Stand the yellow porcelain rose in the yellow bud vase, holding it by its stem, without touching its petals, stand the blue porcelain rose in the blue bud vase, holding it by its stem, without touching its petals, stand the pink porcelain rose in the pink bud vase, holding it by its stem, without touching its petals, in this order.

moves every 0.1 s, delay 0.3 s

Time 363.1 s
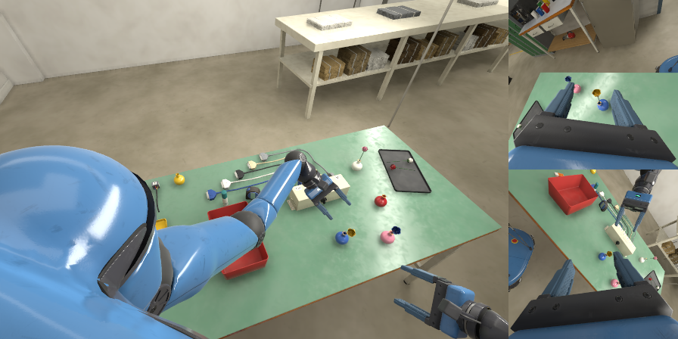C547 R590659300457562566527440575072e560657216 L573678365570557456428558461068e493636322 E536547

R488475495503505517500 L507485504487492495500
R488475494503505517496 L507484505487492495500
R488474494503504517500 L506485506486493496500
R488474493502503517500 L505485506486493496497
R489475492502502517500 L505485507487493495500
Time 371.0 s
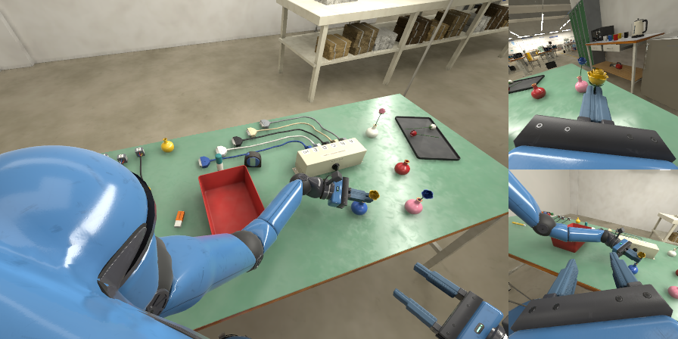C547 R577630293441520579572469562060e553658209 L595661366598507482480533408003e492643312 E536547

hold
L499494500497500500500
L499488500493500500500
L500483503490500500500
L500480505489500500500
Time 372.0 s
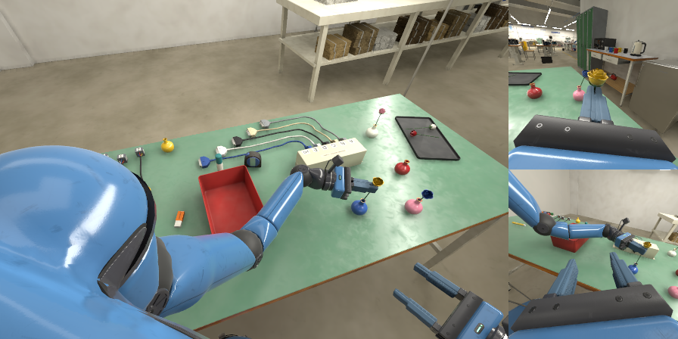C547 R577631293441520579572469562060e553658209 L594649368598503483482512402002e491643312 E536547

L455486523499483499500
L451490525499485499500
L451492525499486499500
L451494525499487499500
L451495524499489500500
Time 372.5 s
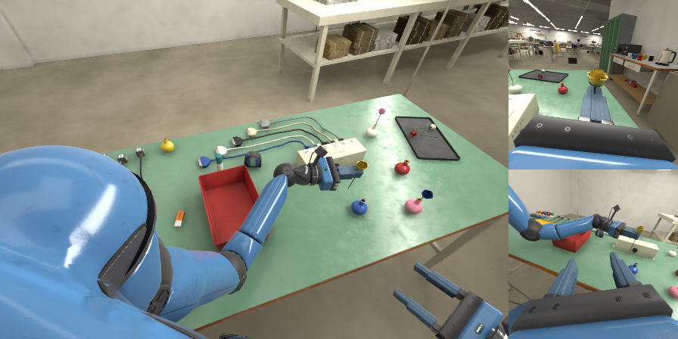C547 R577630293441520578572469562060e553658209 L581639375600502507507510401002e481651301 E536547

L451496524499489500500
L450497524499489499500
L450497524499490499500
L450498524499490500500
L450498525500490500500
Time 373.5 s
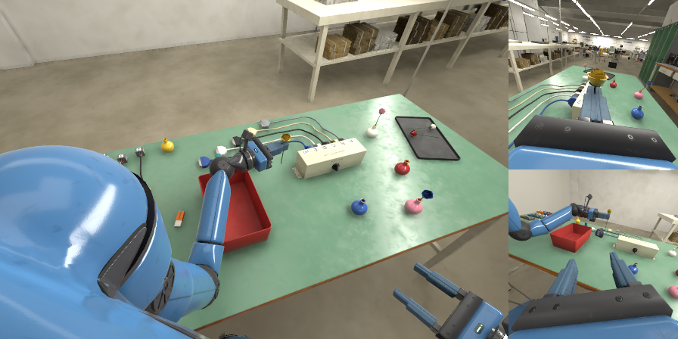C547 R577630293441520579572469562060e553658209 L525634401587502549549506413002e465655295 E536547

L450500524499490499500
L449499524499490500500
L449500523500490500500
L450500523500490500500
L449501523499490500500
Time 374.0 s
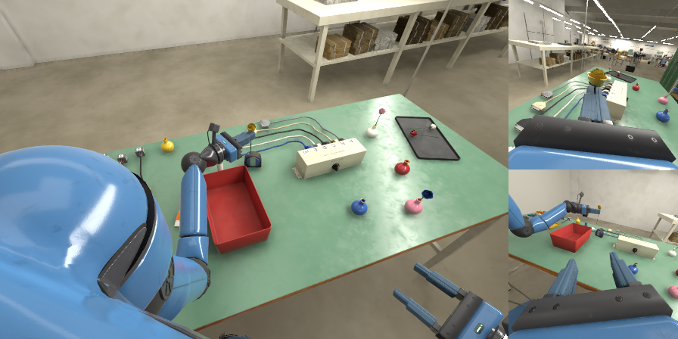C547 R577630293441520579572469562060e553658209 L495634415575502566566504425002e459653300 E536547

L449501523499490500500
L449502524499489500500
L449502524499489500500
L449502523499489500500
L449502523499489500500
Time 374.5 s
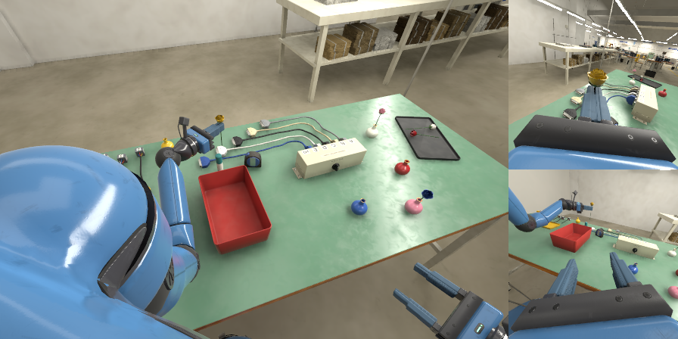C547 R577630293441520579572469562060e553658209 L469634426563503577577503437002e452650307 E536547

L449503522499488500500
L448504522499488500500
L448505523499487500500
L448506523499486500500
L449508522498485500500
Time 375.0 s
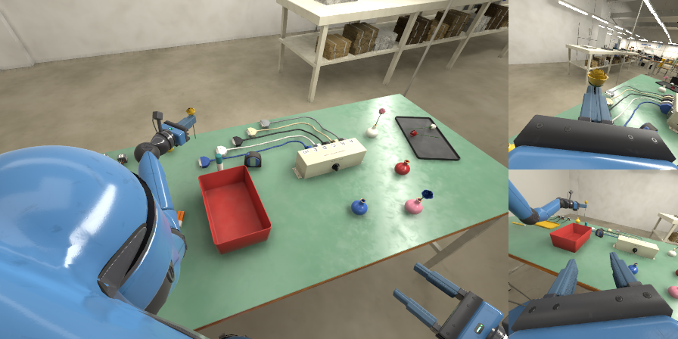C547 R577630293441520579572469562060e553658209 L441635439546504588588502453002e443644315 E536547

L452510521498484499500
L460513517499483500500
L470515512499484500500
L483514507499487500500
L492510503499491500500
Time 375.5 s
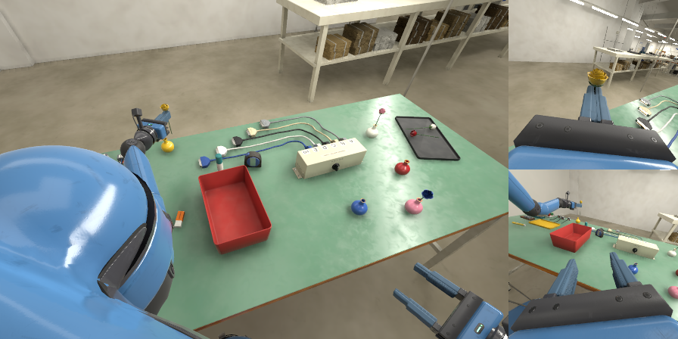C547 R577630293441520579572469562060e553658209 L412639451523506597597501477002e435635324 E536547

L498506500499495500500
hold
hold
hold
hold
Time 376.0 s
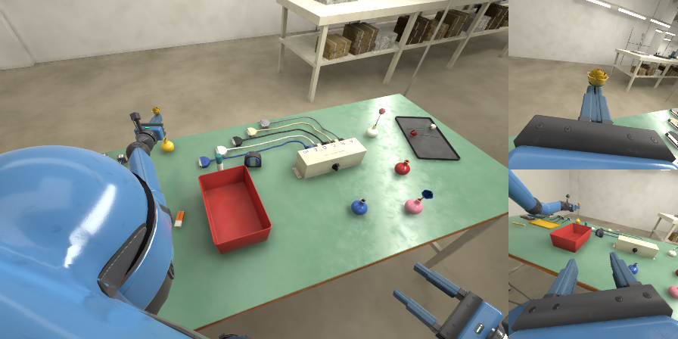C547 R577630293441520579572469562060e553658209 L400646456500508600600500500002e435634326 E536547

hold
L501499500
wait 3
L500503499500499500500
L500506499
L500509499
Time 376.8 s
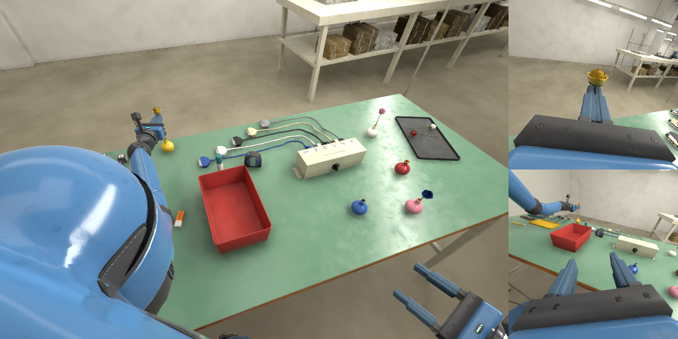C547 R577630293441520579572469562060e553658209 L401646456499508600600500501002e436634326 E536547

L500510499
L499512499
L499513499499500500500
L500516501496500500500
L500518502493500500500
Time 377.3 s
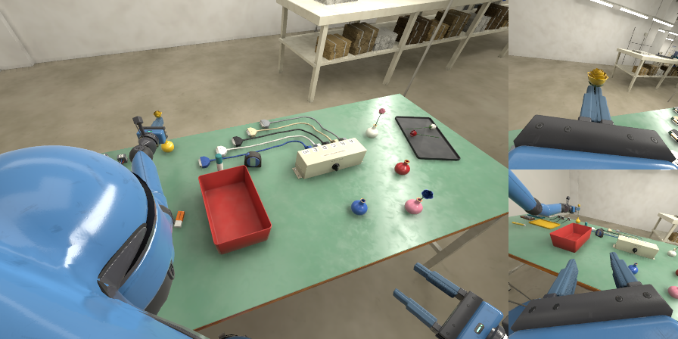C547 R577630293441520579572469562060e553658209 L401650456499508600600500501002e436634326 E536547

L500517503492500500500
L500517502492500500500
L500514500494500500500
L500511499
L500506499499500500500
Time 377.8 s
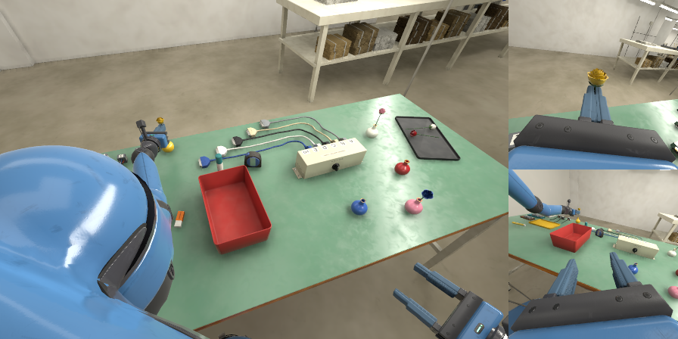C547 R577630293441520579572469562060e553658209 L400659456499518598600500501002e435632328 E536547

hold
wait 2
L500500500500500500540
L500500500500500500540
L500500500500500500540
L500500500500500500540
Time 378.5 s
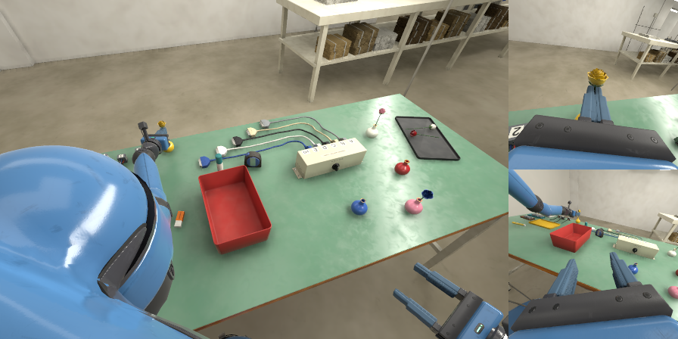C547 R577630293441520579572469562060e553658209 L400663456499522598600500501002e435631329 E536547

L500499500500500500532
hold
hold
hold
hold
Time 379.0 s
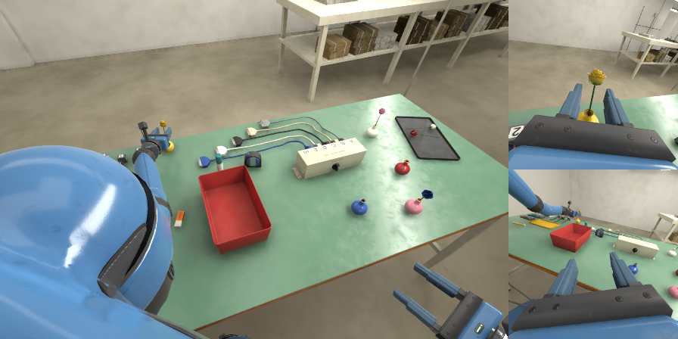C547 R577630293441520579572469562060e553658209 L400663456499522598600500501042e435631329 E536547

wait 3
L500498492
L500496483500500500503
L500494475
L501490470500500500515
L500484465
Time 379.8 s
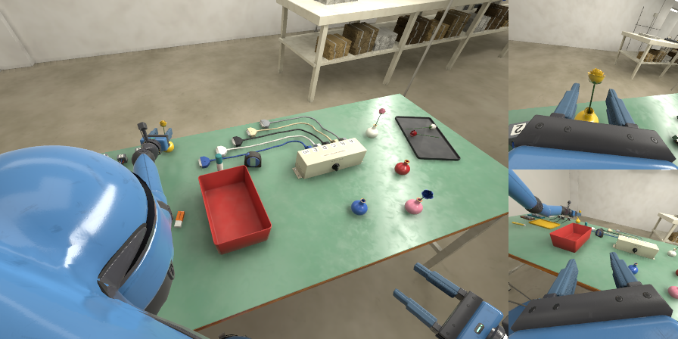C547 R577630293441520579572469562060e553658209 L400663454499522598600500501051e435632327 E536547

L500477462501500500510
L501470464
L500465467500500500508
L500461472
L500459476500501500508
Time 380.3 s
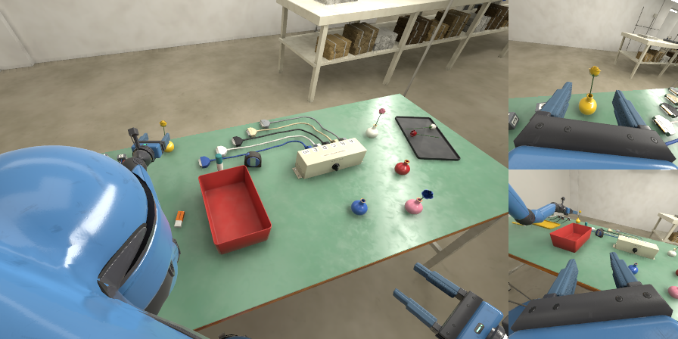C547 R577630293441520578572469562060e553658209 L401655436498522598600500502076e440646311 E536547

L501458479
L500459482
L500467487
L500477493
L500488497
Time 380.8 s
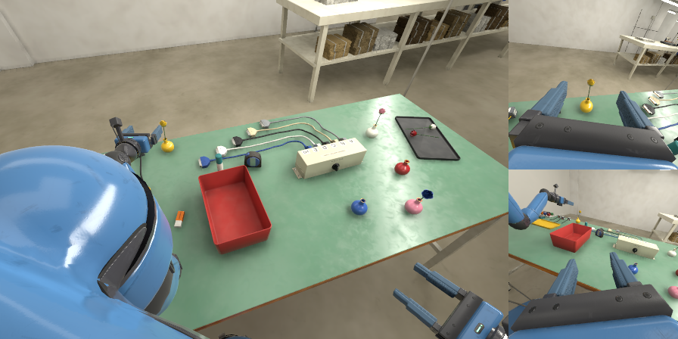C547 R577630293441520579572469562060e553658209 L401633421498522597600500502092e442650302 E536547

hold
L500499500
hold
hold
B501497502
B504492507
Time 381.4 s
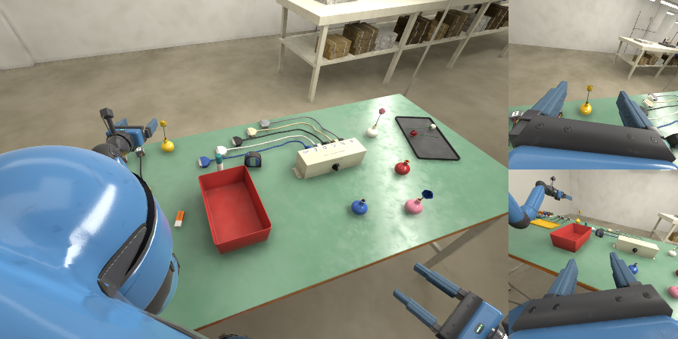C547 R577630293441520579572469562060e553658209 L401625418499522598600500501092e441649303 E536547

B507486512
B510480517
B512474522
B515469527
B518464531
